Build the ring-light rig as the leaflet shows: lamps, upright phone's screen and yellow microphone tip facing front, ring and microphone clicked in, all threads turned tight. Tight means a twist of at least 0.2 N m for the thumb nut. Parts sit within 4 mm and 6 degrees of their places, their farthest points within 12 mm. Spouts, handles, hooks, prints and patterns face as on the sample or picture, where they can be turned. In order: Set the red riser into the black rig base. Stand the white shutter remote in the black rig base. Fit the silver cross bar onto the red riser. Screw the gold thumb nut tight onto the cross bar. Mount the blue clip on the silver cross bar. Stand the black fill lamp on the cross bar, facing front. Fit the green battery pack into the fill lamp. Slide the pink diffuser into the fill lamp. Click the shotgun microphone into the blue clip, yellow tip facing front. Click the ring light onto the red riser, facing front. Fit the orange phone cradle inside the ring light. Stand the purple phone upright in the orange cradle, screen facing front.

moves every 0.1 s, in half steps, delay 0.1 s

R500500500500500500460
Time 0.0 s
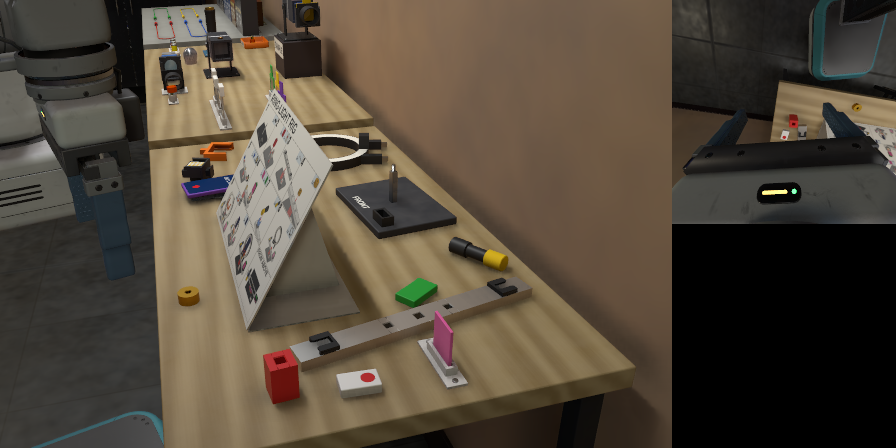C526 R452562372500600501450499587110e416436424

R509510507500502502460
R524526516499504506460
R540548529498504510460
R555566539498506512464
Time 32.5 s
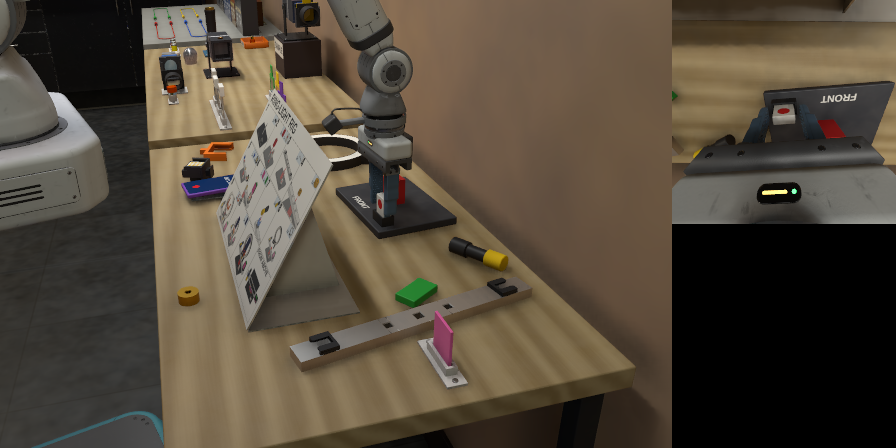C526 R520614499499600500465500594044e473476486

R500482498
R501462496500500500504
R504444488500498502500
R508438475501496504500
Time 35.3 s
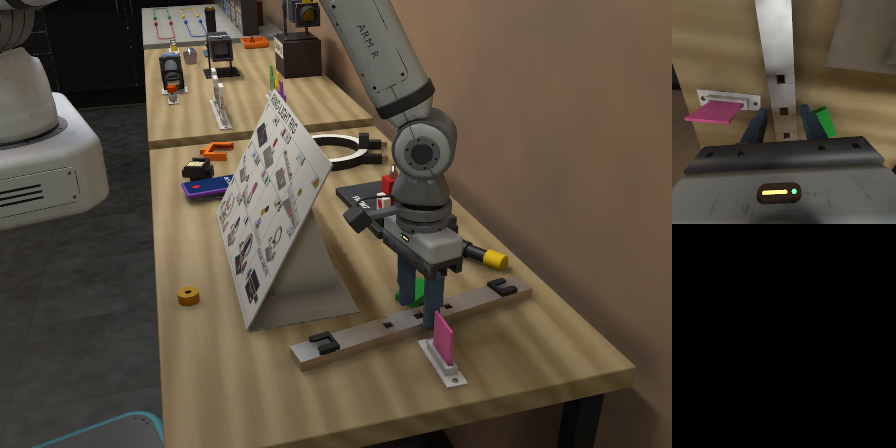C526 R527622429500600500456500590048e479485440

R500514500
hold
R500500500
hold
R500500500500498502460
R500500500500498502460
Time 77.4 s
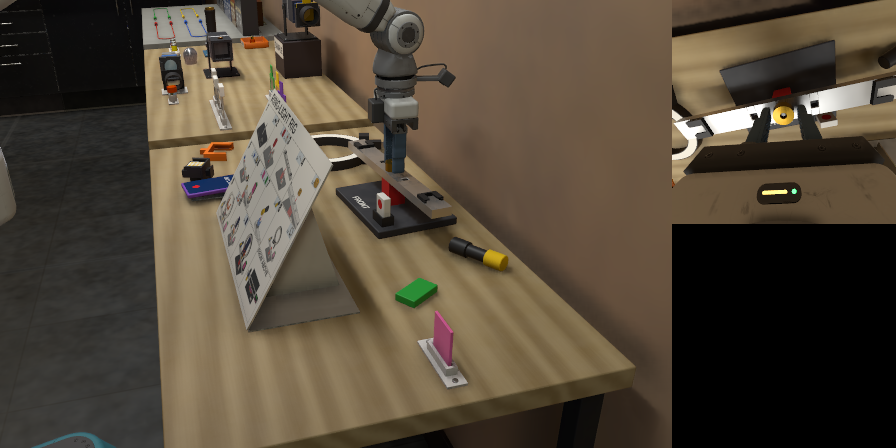C526 R526604520499600500521500402038e452501486

hold
R498500500500500500492
hold
R498500498500508500500
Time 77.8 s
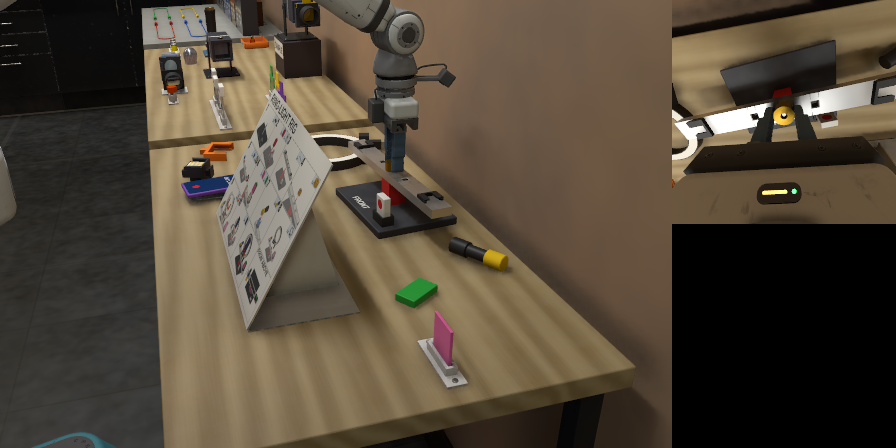C526 R526604520499600500521500402029e452501486

R498500498500544500500
R498500498500584500492
R498500498500606500500
R498500498500612500500
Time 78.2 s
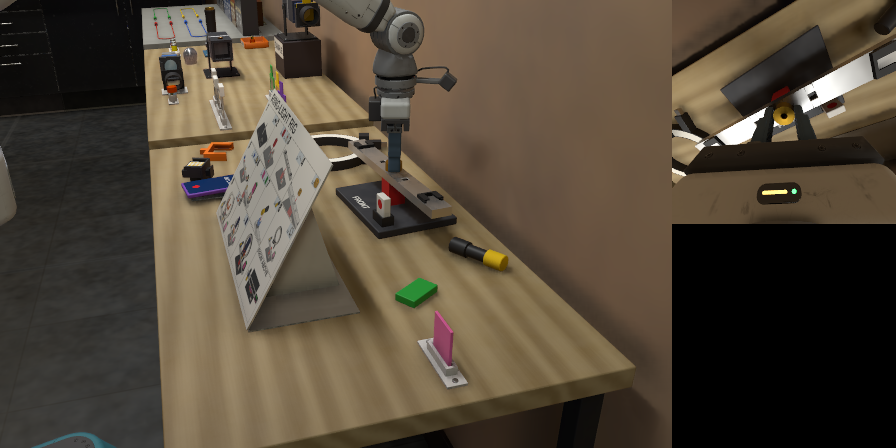C526 R526604520499600500473500404029e452501486

R498500498500612500500
R500500500500612500500
R500500500500612500500
R500498500500612500500
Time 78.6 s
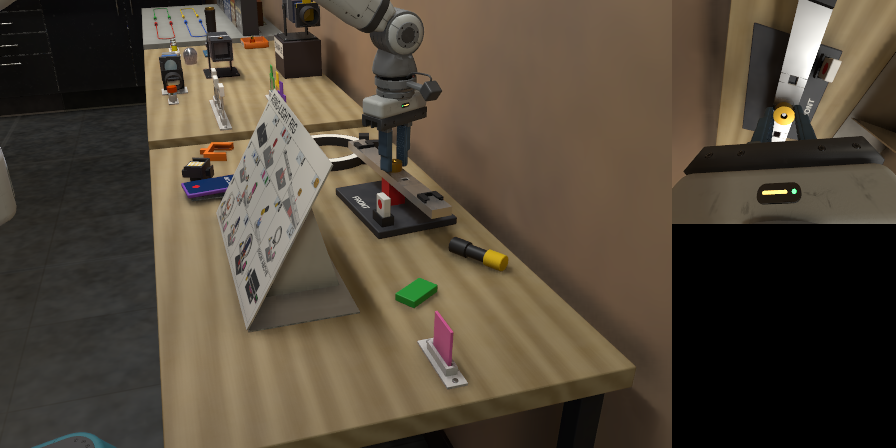C526 R526604520499600500413500452029e452501486

R500498500500610500500
R500498500500610500500
R500498500500610500500
R500498500500610500500
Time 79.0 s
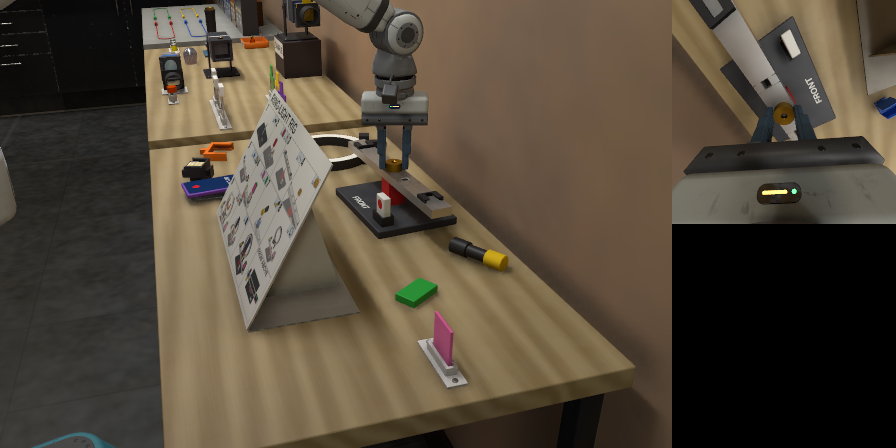C526 R526604520500600500404500527029e452501486

R500498500500612500500
R500498500500612500500
R502498500500610500500
R502498500500610500500
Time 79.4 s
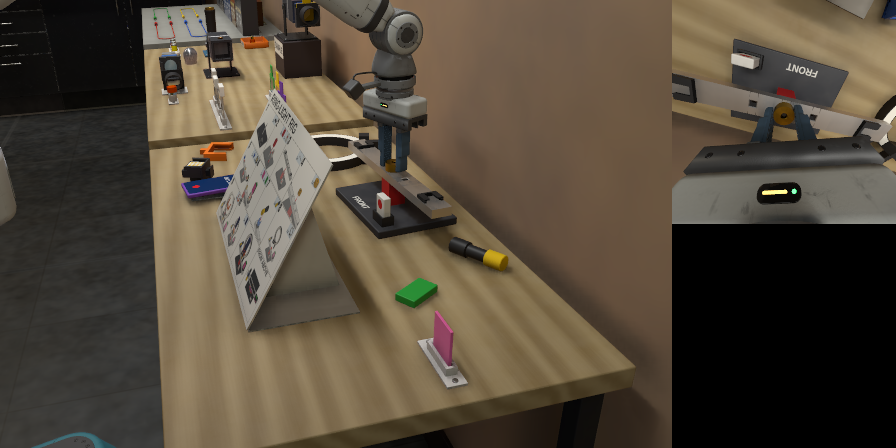C526 R526604520499600500452500588029e452501486

R502498498500610500500
R502498498500612500500
R502498498500612500500
R502498498500610500500
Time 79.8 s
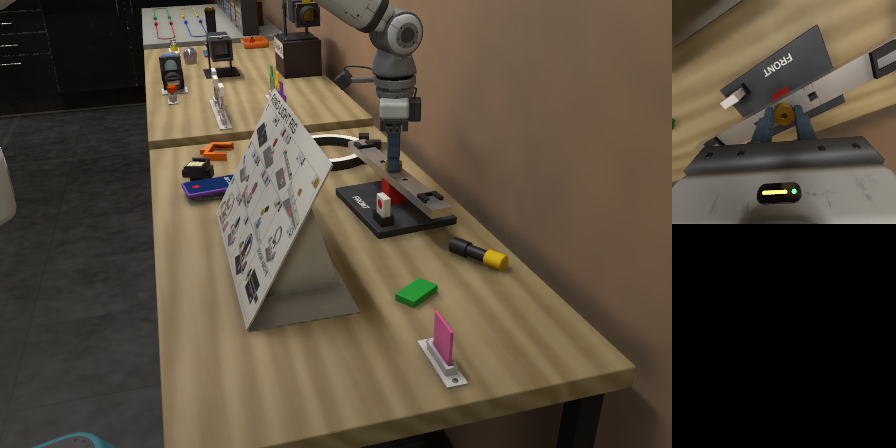C526 R526604520499600500528500596029e452501486

R502498498500610500500
R502498498500612500500
R502498498500612500500
R500498498500610500500
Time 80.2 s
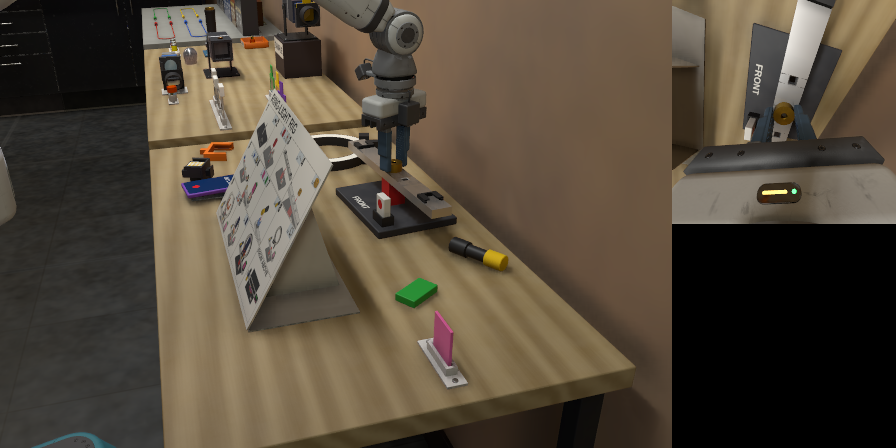C526 R526605520499600500588501548029e452501486

R500498498500610500500
R501498496500610500500
R501498496500612500500
R500498498500604500500
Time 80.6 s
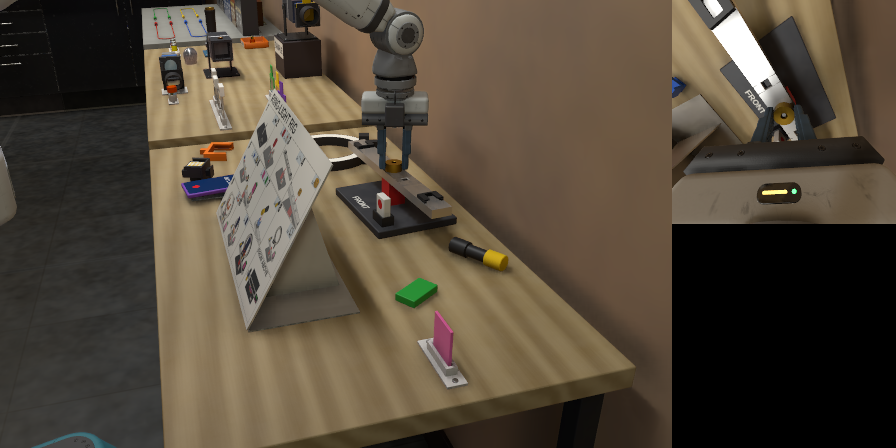C526 R526605520499600500596501472029e452501486

R500498498500568500500
R500498498500530500500
R500498498500510500500
hold
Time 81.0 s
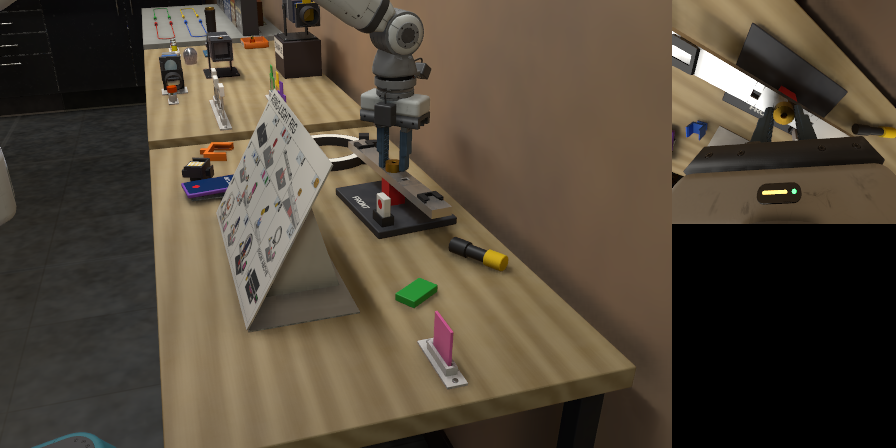C526 R526605520499600500584501446029e452501486

hold
R500498498500504500515
hold
hold
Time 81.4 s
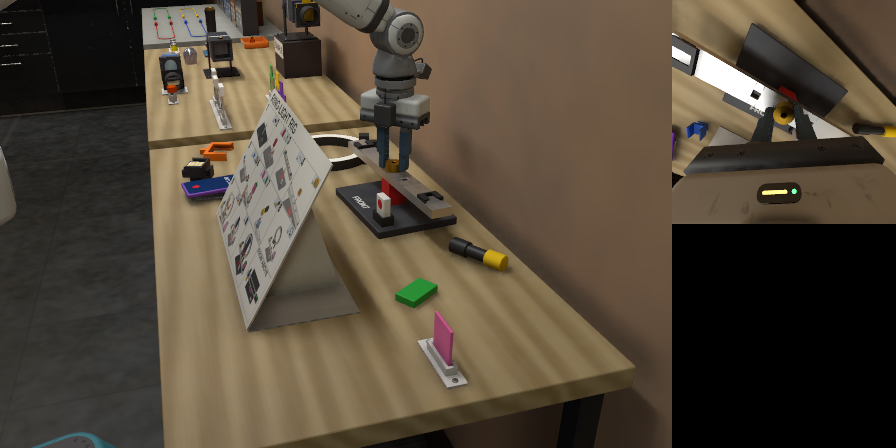C526 R526604520499600500583501445038e452501486

hold
hold
hold
R500480500
R500460500500498500508
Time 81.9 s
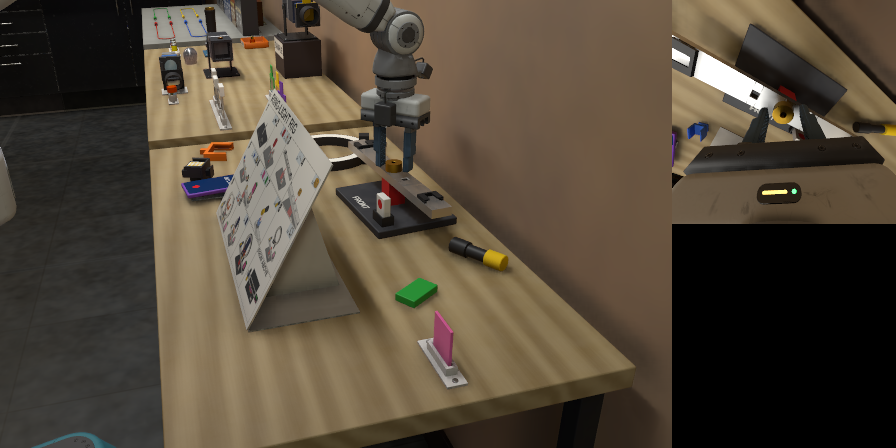C526 R526603520499600500583501444044e452500486

R498450502502490500500
R496456501502480502500
R495468503502470502500
R491480505502462502500
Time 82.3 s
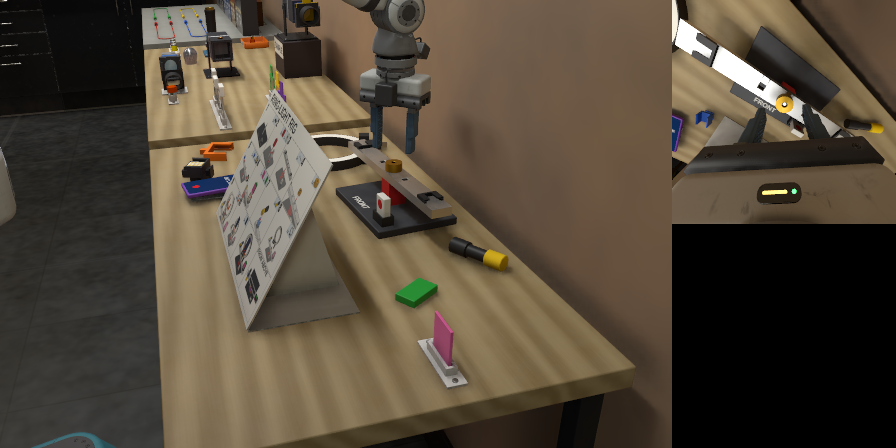C526 R526594520498600501589502455052e451494485

R485488506501460504500
R483490507501460504500
R478494509503462507500
R476494508503462507500
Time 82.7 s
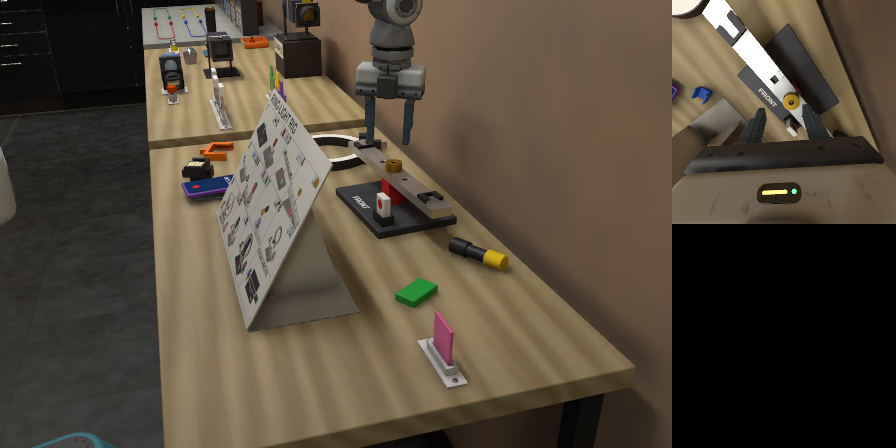C526 R522592522495600502598505482052e450492486

R474496510503462507500
R474496510503460507500
R472498510503462507500
R472500510503462507500
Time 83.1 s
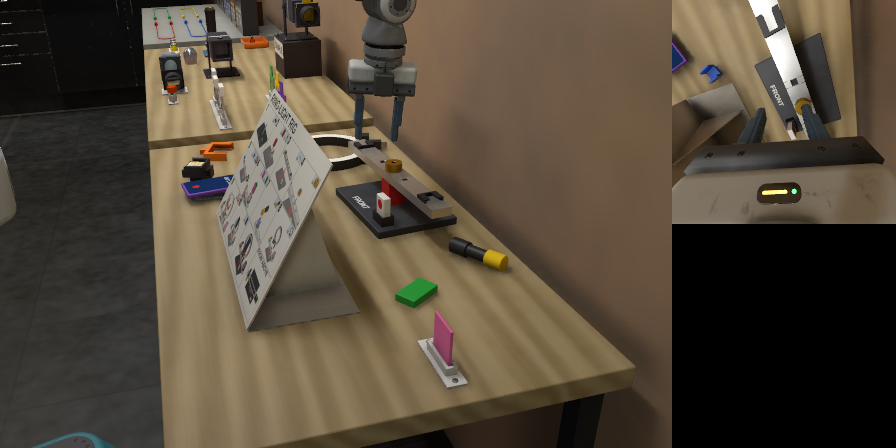C526 R517592524490599502599510510052e448491487

R472502510503462507500
R472504510503460507500
R472506508503462507500
R470506507503462507500
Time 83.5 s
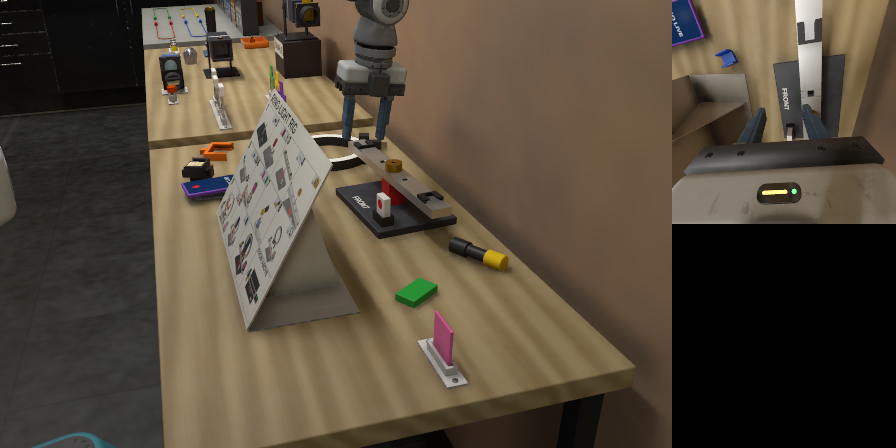C526 R511593526485599501592514537052e447490489

R470508507503462507500
R470508509505462507500
R470510509505462507500
R470508507505462507500
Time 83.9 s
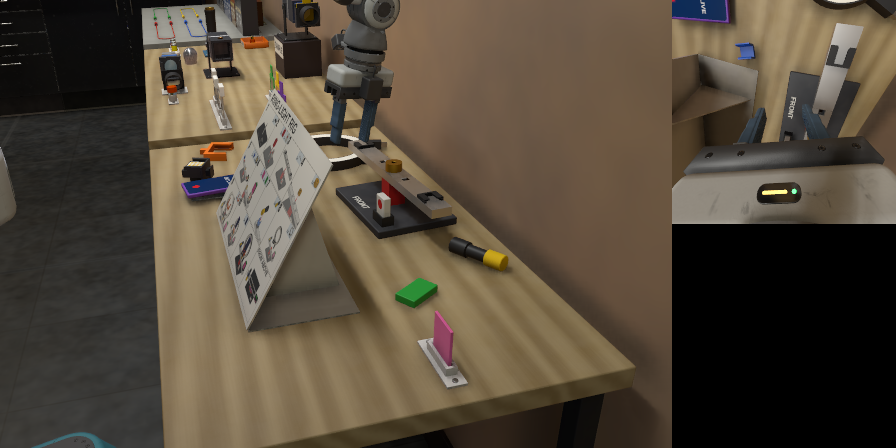C526 R505594527480598499577516561052e446489490

R470510507505462507500
R470510507505462507500
R470510507505460507500
R470510507505460507500
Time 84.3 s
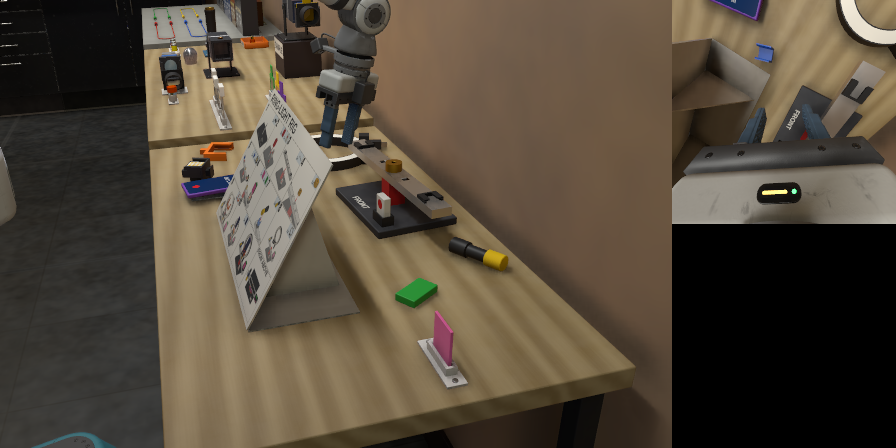C526 R499597529476597497556517581052e445489492

R470512507505462509500
R470512507505462509500
R471512506505462507500
R471512506505462507500
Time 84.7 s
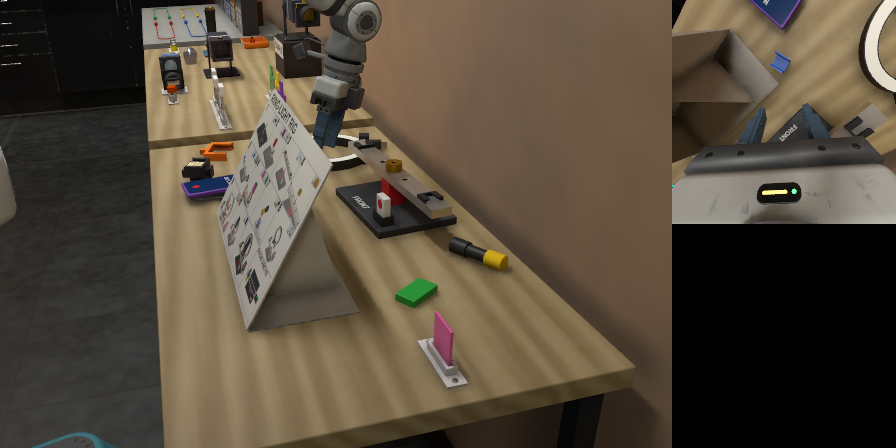C526 R493599530473596493531516594052e444490495

R471512506507462507500
R470512507507462509500
R473512506507462509500
R473512506505462509500
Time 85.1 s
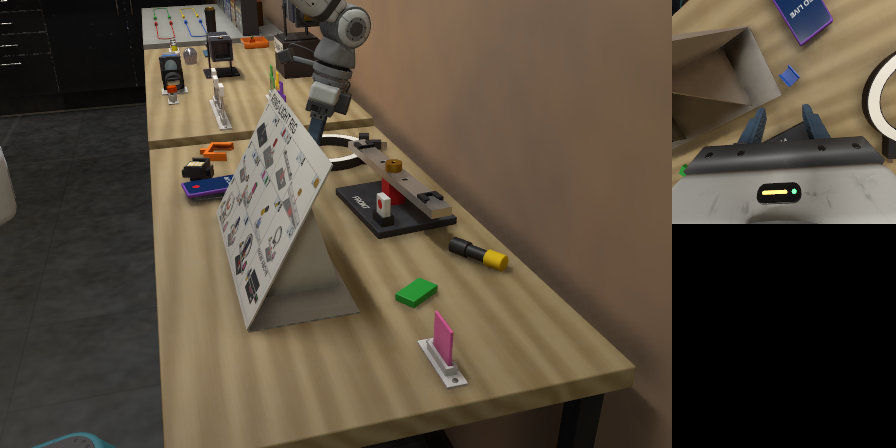C526 R487602532469595490504512599052e443491497

R473512506505462507500
R471512506507462507500
R471514506507462509500
R473516504507464509500
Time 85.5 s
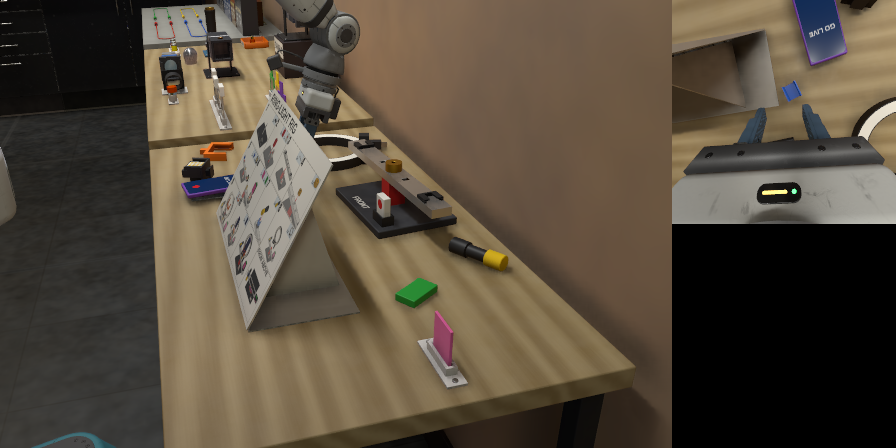C526 R481605533467593485476507597052e441491500

R475516506507464507500
R475516504507464507500
R479514503505468507500
R486512502503476505500
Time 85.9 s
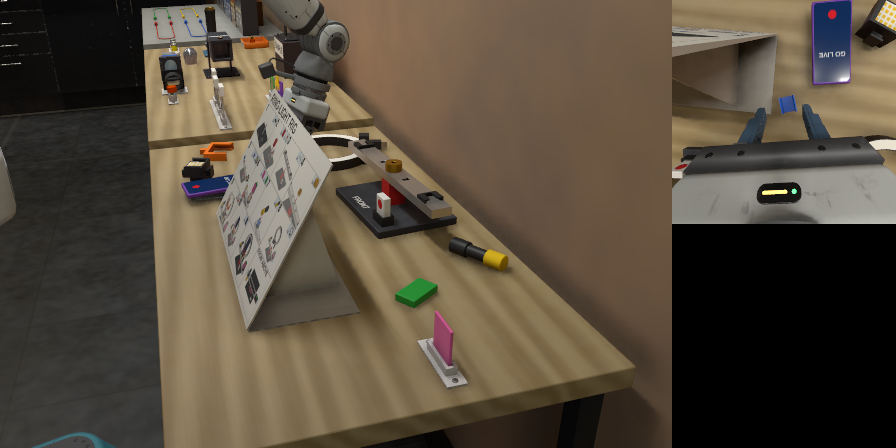C526 R476608534467592481452501588052e440493503

R492506501502486502500
hold
hold
hold
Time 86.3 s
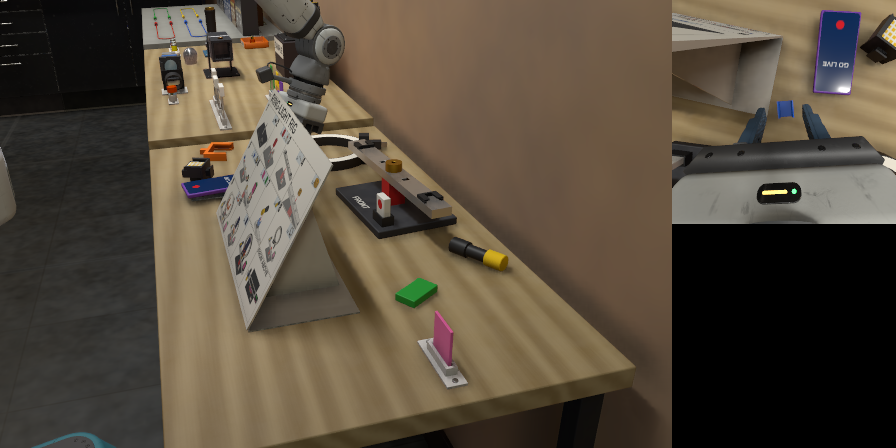C526 R475609534467592480447500585052e439493504

R498514500
R494530499
R494542499
R494542499498500500500
R494538497
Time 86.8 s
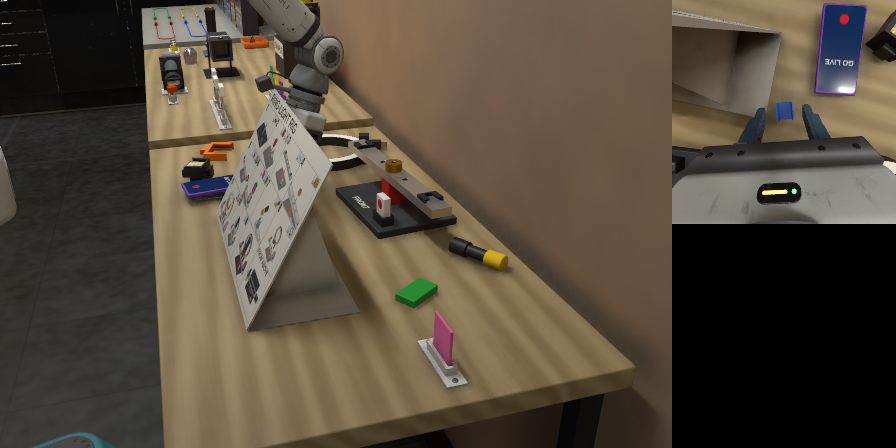C526 R475615534467592480447500585052e440498505

R496528497500500500500
R498514498
hold
hold
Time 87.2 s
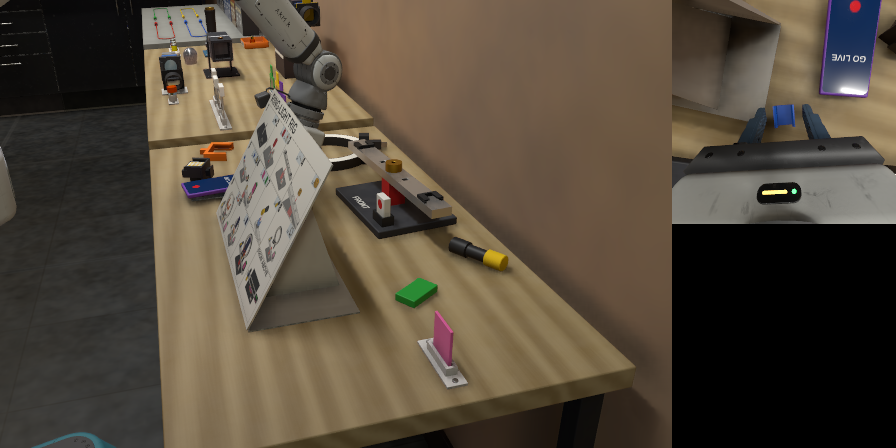C526 R474620533467592479447500585052e441501505

R500498500500500500492
hold
hold
R500500500500500500492
R500500500500500500492
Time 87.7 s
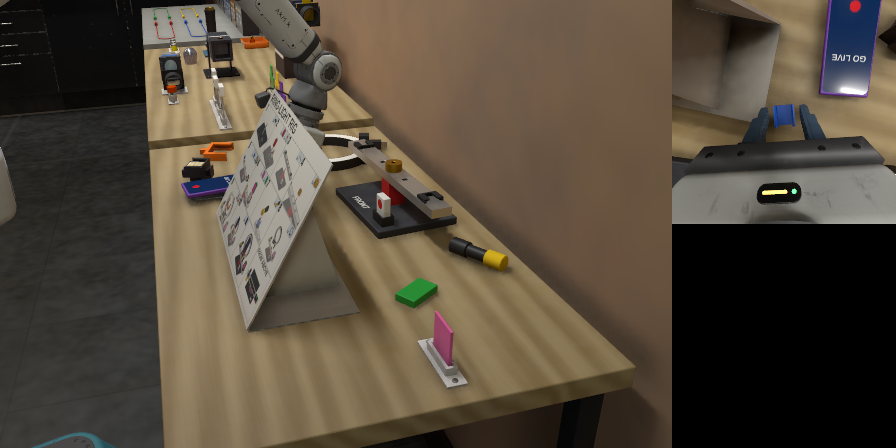C526 R474620533467592479447500585040e441501505

R500500500500500500492
R500500500500500500492
R500500500500500500492
R498500500500500500492
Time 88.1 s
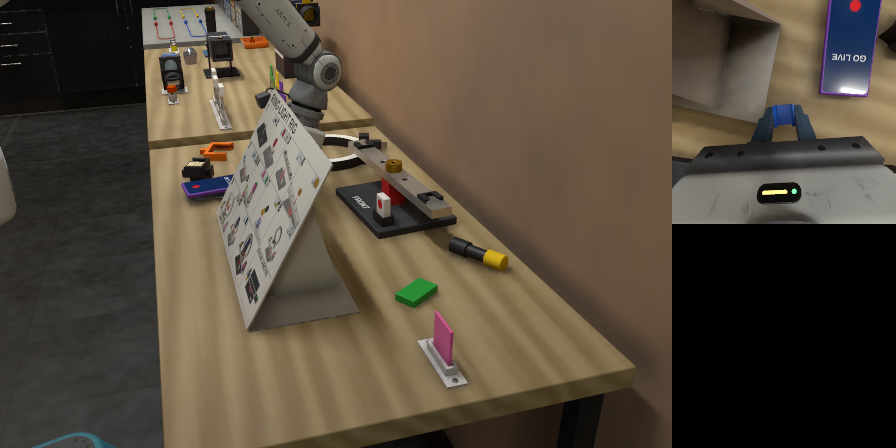C526 R474620533467592479447500585028e441501505

hold
hold
hold
R500478500
R502458500500498500500
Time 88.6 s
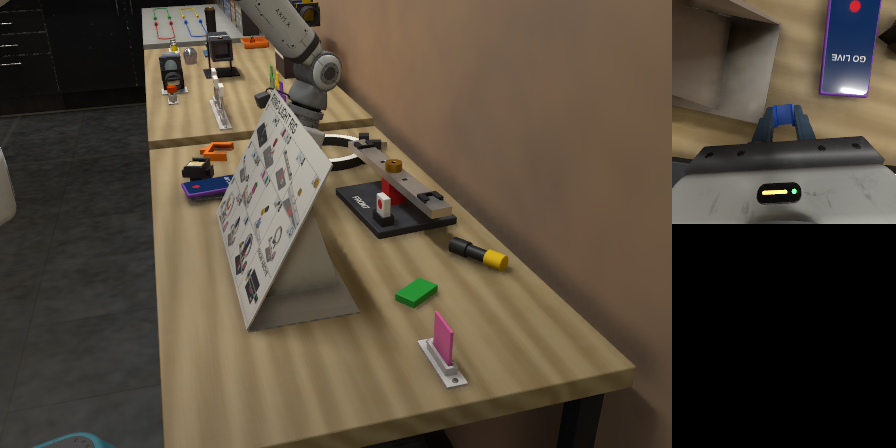C526 R474620533467592479447500585027e441500505

R504448503498488498500
R503454505496478497500
R507462509496468497500
R509468509498462498500
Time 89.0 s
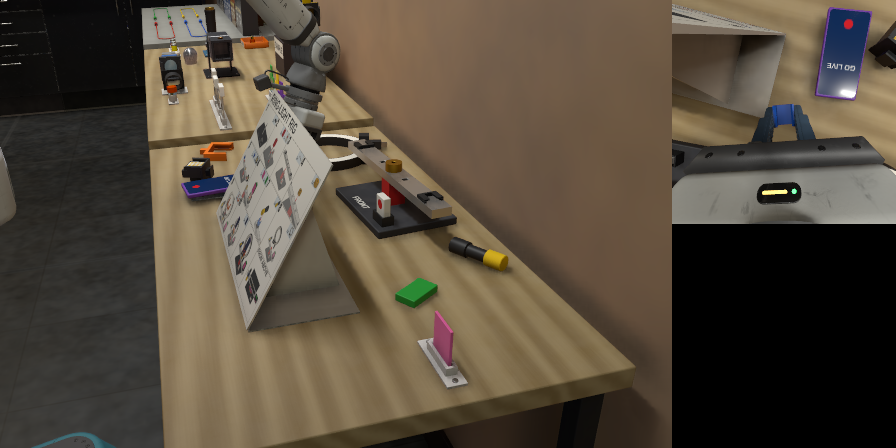C526 R475610534470592475439502579027e438494506

R512474512501458496500
R514478514503458496500
R514482514502460498500
R516482515504460499500
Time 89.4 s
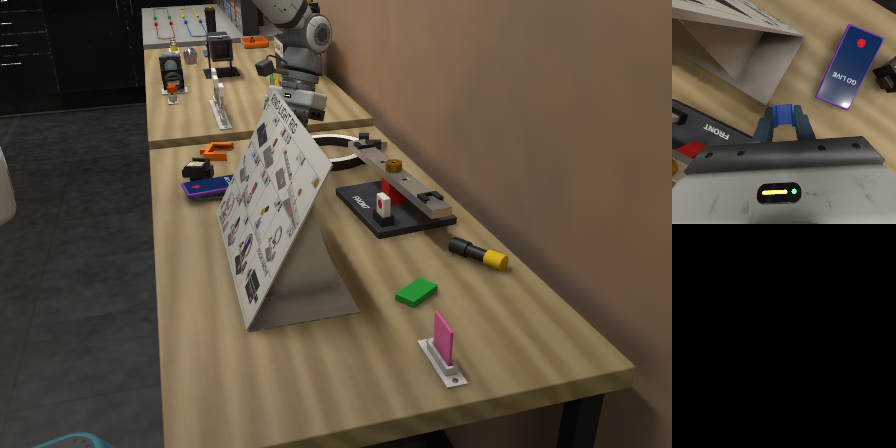C526 R477605537481593468418503558027e434491509

R516482515504460499500
R518484515504460501500
R518486515504460501500
R520488515506460501500
